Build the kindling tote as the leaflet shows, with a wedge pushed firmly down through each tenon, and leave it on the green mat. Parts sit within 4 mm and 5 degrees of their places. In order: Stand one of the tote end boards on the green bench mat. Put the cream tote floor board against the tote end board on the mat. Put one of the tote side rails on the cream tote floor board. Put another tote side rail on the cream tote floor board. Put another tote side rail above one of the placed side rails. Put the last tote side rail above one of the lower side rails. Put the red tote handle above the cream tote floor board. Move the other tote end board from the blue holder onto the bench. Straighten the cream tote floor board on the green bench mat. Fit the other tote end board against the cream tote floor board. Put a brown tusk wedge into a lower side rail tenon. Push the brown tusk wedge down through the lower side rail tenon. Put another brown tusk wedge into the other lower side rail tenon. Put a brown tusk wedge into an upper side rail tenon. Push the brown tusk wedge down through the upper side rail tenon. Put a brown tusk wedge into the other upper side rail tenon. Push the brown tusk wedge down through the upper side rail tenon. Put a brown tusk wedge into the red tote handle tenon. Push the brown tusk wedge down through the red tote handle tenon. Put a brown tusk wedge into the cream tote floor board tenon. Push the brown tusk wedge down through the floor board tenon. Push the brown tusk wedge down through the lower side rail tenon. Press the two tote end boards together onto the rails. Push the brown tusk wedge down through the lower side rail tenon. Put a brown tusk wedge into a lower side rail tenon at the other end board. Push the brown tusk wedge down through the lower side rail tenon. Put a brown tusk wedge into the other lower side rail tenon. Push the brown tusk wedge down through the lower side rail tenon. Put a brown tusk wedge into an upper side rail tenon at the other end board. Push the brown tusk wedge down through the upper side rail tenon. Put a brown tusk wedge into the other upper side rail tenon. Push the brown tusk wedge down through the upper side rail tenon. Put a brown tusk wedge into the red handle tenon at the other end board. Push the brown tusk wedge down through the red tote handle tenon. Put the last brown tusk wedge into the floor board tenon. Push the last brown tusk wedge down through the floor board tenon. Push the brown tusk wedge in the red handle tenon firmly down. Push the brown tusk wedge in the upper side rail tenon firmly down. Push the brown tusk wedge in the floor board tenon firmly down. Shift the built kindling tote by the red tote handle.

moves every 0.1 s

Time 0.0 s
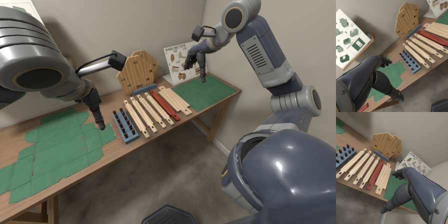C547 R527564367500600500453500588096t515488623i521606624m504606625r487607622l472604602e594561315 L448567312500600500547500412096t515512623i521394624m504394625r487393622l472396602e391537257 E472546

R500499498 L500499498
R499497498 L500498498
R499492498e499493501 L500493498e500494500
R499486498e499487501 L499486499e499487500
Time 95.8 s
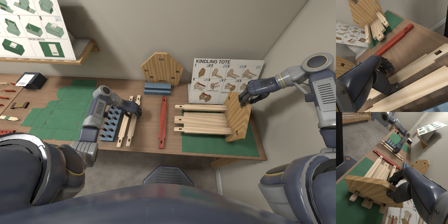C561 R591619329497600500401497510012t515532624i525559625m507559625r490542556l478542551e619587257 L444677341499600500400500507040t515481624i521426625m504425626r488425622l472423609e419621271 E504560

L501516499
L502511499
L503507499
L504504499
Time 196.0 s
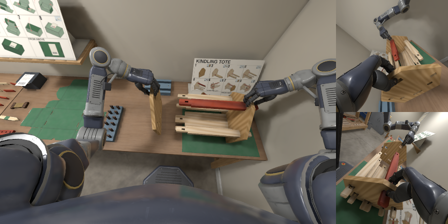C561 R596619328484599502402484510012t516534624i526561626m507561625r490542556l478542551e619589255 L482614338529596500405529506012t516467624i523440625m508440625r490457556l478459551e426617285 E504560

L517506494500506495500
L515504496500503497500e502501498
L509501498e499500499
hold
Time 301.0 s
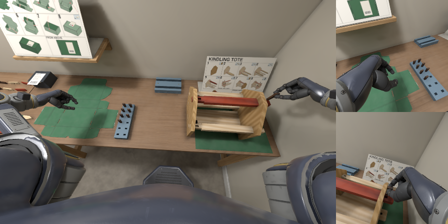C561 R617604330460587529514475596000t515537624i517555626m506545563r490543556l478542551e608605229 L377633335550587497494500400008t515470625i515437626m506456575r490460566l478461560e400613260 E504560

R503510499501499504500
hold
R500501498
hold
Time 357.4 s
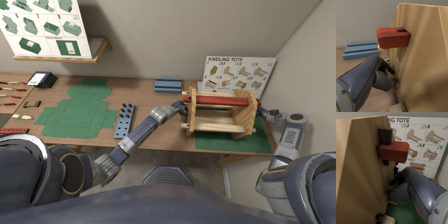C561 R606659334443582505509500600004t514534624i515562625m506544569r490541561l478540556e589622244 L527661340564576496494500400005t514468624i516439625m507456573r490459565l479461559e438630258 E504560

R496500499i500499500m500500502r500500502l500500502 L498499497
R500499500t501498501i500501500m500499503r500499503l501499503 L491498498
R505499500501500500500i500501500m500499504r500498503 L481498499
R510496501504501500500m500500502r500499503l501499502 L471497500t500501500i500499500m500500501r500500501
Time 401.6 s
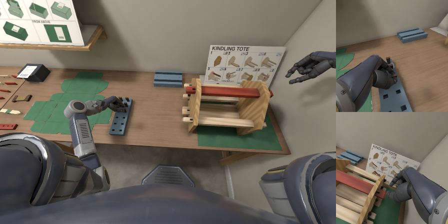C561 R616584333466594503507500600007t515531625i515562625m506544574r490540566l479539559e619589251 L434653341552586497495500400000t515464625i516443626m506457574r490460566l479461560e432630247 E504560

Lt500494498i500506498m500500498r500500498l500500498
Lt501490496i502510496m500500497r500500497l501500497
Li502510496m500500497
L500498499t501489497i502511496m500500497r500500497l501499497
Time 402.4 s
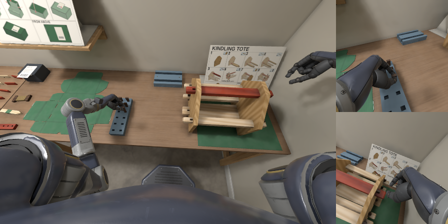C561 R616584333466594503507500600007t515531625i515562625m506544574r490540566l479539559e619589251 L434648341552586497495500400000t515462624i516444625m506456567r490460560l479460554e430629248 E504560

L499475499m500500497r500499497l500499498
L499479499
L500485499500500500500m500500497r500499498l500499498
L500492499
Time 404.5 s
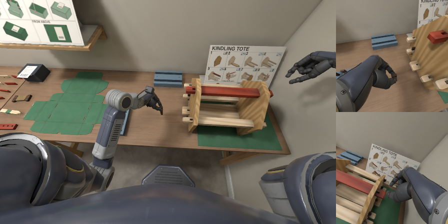C561 R616584333466594503507500600007t515531625i515562625m506544574r490540566l479539559e619589251 L492632330555582484497483402000t515462624i516444625m507455563r490458556l478459551e434630252 E504560

L547494491496499498500
L546495491496499499500
L544495491497499499500
L537495492497499499500e501490533
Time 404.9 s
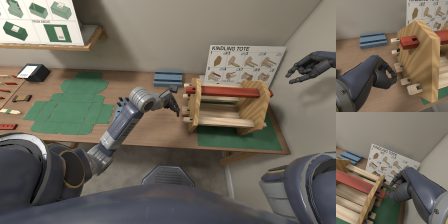C561 R616584333466594503507500600007t515531625i515562625m506544574r490540566l479539559e619589251 L511630326556581481498478403000t515462624i516444625m507455563r490458556l478459551e431627267 E504560

L531496492498499499500e504491528
L526497493
L522497494499500499500
L515498496
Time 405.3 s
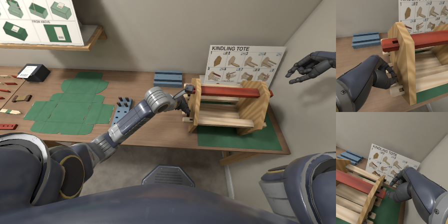C561 R616584333466594503507500600007t515531625i515562625m506544574r490540566l479539559e619589251 L524628323557580479499475403000t515462624i516444625m507455563r490458556l478459551e434623278 E504560

L508499497
L503499498
hold
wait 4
L498499499
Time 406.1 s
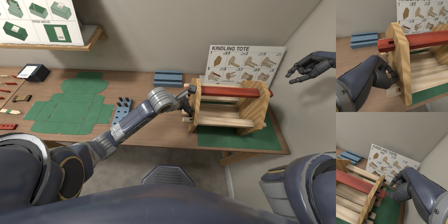C561 R616584333466594503507500600007t515531625i515562625m506544574r490540566l479539559e619589251 L526628323557579479499475403000t515462624i516444625m507455563r490458556l478459551e435623279 E504560

hold
hold
hold
L499506499497499501500
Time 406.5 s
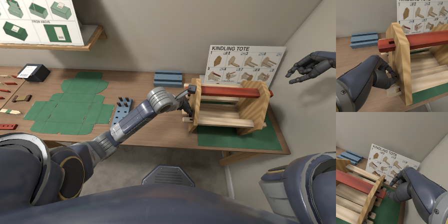C561 R616584333466594503507500600007t515531625i515562625m506544574r490540566l479539559e619589251 L526629323557579478499474403000t515462624i516444625m507455563r490458556l478459551e435623279 E504560

L500511500496499502500
L500509501498499502500
L499506501
L499503501500500500500
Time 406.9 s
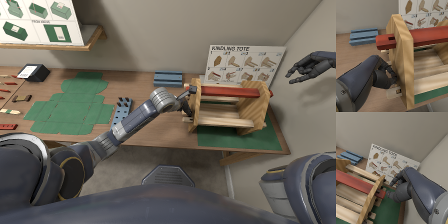C561 R616584333466594502507500600007t515531625i515562625m506544574r490540566l479539559e619589251 L526632323555580476501471404000t515462624i516444625m507455563r490458556l478459551e436623279 E504560

L499501502
L499500502
L499500502
L499501502
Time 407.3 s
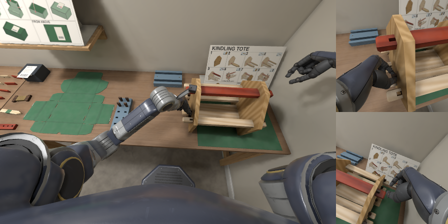C561 R616584333466594503507500600007t515531625i515562625m506544574r490540566l479539559e619589251 L526633325555580476501471404000t515462624i516444625m507455563r490458556l478459551e436623280 E504560

L499501500
L499500494504500500500
L499500490507500501500
L498501491503500501500
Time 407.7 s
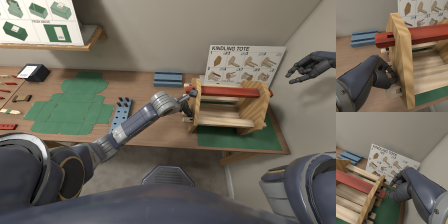C561 R616584333466594502507500600007t515531625i515562625m506544574r490540566l479539559e619589251 L526633323554582481501476403000t515462624i516444625m507455563r490458556l478459551e436624277 E504560

L498501494498500501500
L499502496496501501500
L499502497496501501500t503490496r500499499
hold
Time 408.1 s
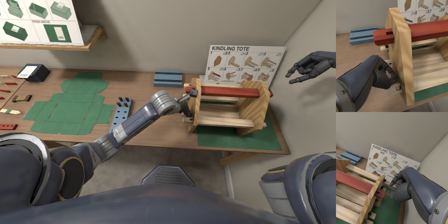C561 R616584333466594502507500600007t515531625i515562625m506544574r490540566l479539559e619589251 L526634321553581476501472404000t515463624i516444625m507455563r490458556l478459551e436624277 E504560

L499500498499500500500
hold
hold
hold
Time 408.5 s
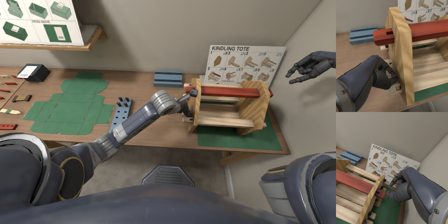C561 R616584333466594502507500600007t515531625i515562625m506544574r490540566l479539559e619589251 L526634321553581476501471404000t515463624i516444625m507455563r490457556l478459551e436624278 E504560

hold
hold
hold
hold
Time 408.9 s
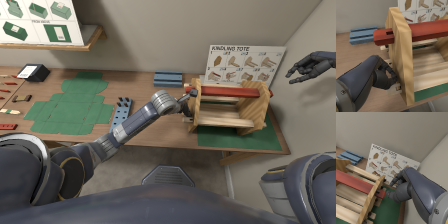C561 R616584333466594502507500600007t515531625i515562625m506544574r490540566l479539559e619589251 L526634321553581476501471404000t515463624i516444625m507455563r490457556l478459551e436624278 E504560

hold
hold
hold
hold
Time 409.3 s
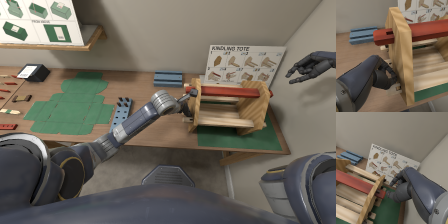C561 R616584333466594502507500600007t515531625i515562625m506544574r490540566l479539559e619589251 L526634321553581476501471404000t515463624i516444625m507455563r490457556l478459551e436624278 E504560

hold
hold
hold
hold
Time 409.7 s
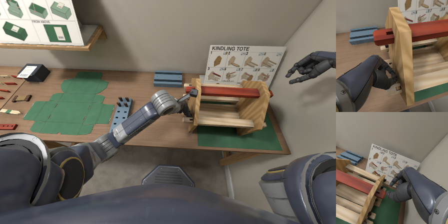C561 R616584333466594502507500600007t515531625i515562625m506544574r490540566l479539559e619589251 L526634321553581476501471404000t515463624i516444625m507455563r490457556l478459551e436624278 E504560

hold
hold
hold
hold
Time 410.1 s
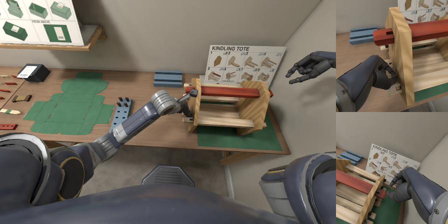C561 R616584333466594502507500600007t515531625i515562625m506544574r490540566l479539559e619589251 L526634321553581476501471404000t515463624i516444625m507455563r490457556l478459551e436624278 E504560

hold
hold
hold
hold
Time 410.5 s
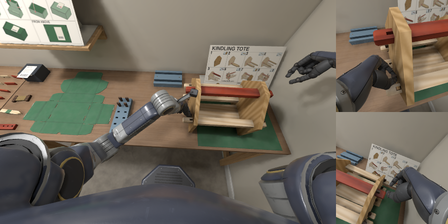C561 R616584333466594502507500600007t515531625i515562625m506544574r490540566l479539559e619589251 L526634321553581476501471404000t515463624i516444625m507455563r490457556l478459551e436624278 E504560

hold
hold
hold
hold
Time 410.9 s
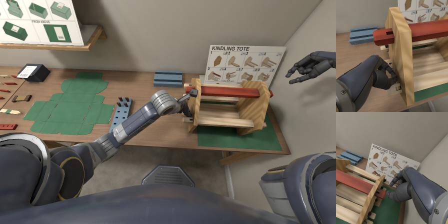C561 R616584333466594502507500600007t515531625i515562625m506544574r490540566l479539559e619589251 L526634321553581476501471404000t515463624i516444625m507455563r490457556l478459551e436624278 E504560

hold
hold
Lt504489497
hold
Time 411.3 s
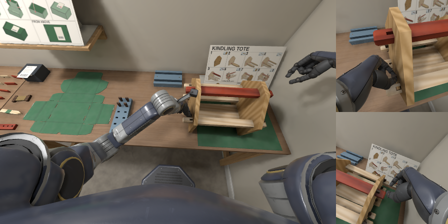C561 R616584333466594502507500600007t515531625i515562625m506544574r490540566l479539559e619589251 L526634321553581476501471404000t515463624i516445625m507455563r490457556l478459551e436624278 E504560

Lt502494498i501505498
L499500500t499500500i499500500e498498504
L499500501t500502500i500499500
L499499502t500503500i500497500
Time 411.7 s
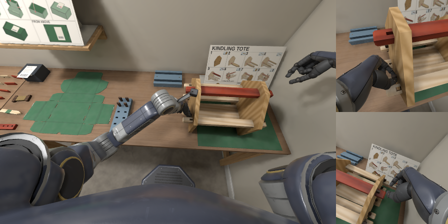C561 R616584333466594503507500600007t515531625i515562625m506544574r490540566l479539559e619589251 L526634322553581476501471404000t515465624i516443625m507455563r490457556l478459551e436623279 E504560

L499497503501501498500t500504500i500496500
L499495503502502496500
L498494504503503495500
L498495505503504495500
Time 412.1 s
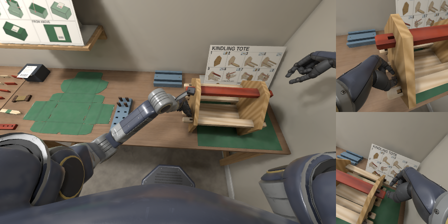C561 R616584333466594503507500600007t515531625i515562625m506544574r490540566l479539559e619589251 L526632324556579476495474404006t514468624i516439626m507455563r490457556l478459551e435624277 E504560

L498500504502503496500
L499508501t501499499
L499512499
L499511499
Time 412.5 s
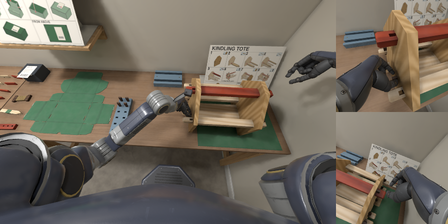C561 R616584333466594503507500600007t515531625i515562625m506544574r490540566l479539559e619589251 L526636325558578476493475403008t515471624i516439626m507455563r490457556l478459551e434625274 E504560

L498509500t500496499
L498506500
L499504500t500494499
hold
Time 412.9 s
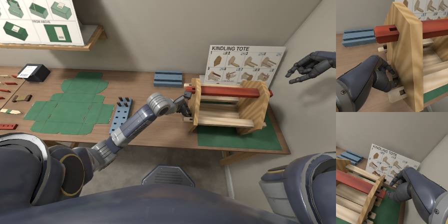C561 R616584333466594503507500600007t515531625i515562625m506544574r490540566l479539559e619589251 L526638325558578476493475403009t515472625i516439626m507455563r490457556l478459551e434626272 E504560

Lt500492498
hold
Lt500491498
hold
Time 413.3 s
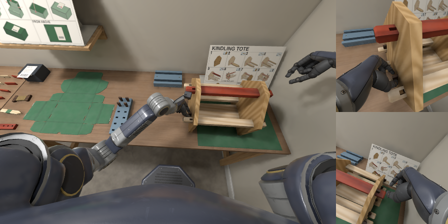C561 R616584333466594503507500600007t515531625i515562625m506544574r490540566l479539559e619589251 L526638324558578476493475403008t515471624i516439626m507455563r490457556l478459551e434626272 E504560

L498500501t500490498
hold
Lt499490498
Lt499490497
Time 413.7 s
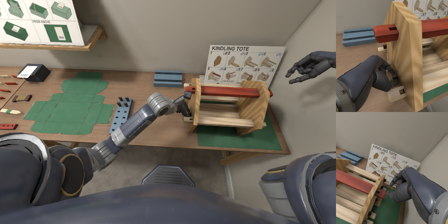C561 R616584333466594503507500600007t515531625i515562625m506544574r490540566l479539559e619589252 L526638324558578475492475403007t515470624i516439626m507455563r490457556l478459551e434626271 E504560

Lt499489497
hold
hold
Lt500489497
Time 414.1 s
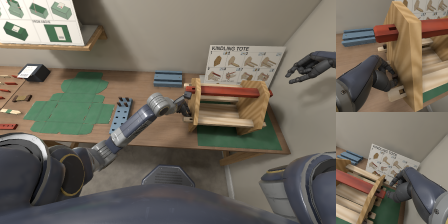C561 R616584334466594503507500600007t515531625i515562625m506544574r490540566l479539559e619589252 L526638324558578475492475403007t515469624i516439626m507455563r490457556l478459551e434626272 E504560

hold
hold
Lt500488497
hold
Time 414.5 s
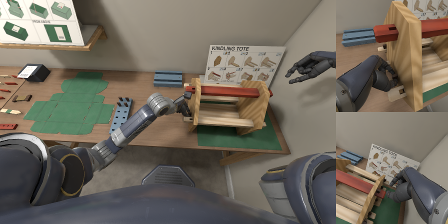C561 R616584334466594503507500600007t515531625i515562625m506544574r490540566l479539559e619589252 L526638324558578475492475403006t515469624i516439626m507455563r490457556l478459551e434626272 E504560

hold
Lt500488496
hold
hold
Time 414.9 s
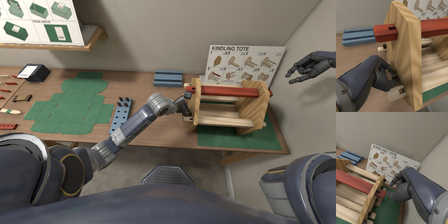C561 R616584334466594503507500600007t515531625i515562625m506544574r490540566l479539559e619589252 L526638324558578475492475403006t515468624i516439626m507455563r490457556l478459551e434626272 E504560

hold
hold
hold
hold
hold
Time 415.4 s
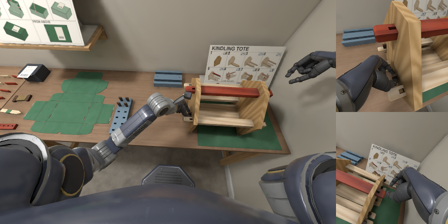C561 R616584334466594503507500600007t515531625i515562625m506544574r490540566l479539559e619589252 L526638324558578475492475403006t515468624i516439626m507455563r490457556l478459551e434626272 E504560

hold
hold
hold
hold
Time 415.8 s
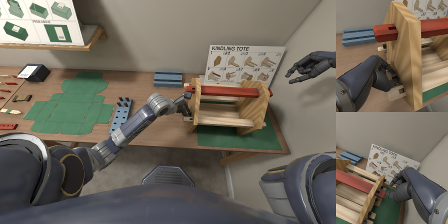C561 R616584334466594503507500600007t515531625i515562625m506544574r490540566l479539559e619589252 L526638324558578475492475403005t515468624i516439626m507455563r490457556l478459551e434626272 E504560

hold
hold
hold
hold
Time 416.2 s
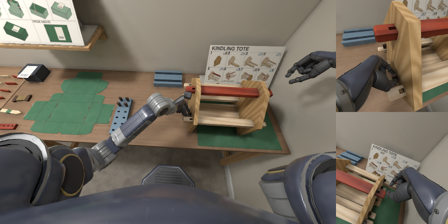C561 R616584334466594503507500600007t515531625i515562625m506544574r490540566l479539559e619589252 L526638324558578475492475403005t515468624i516439626m507455563r490457556l478459551e434626272 E504560

hold
hold
hold
hold
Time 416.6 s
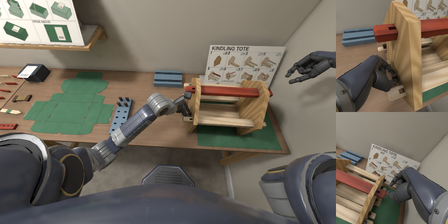C561 R616584334466594503507500600007t515531625i515562625m506544574r490540566l479539559e619589252 L526638324558578475492475403005t515468624i516439626m507455563r490457556l478459551e434626272 E504560

hold
hold
Lt500489497
hold
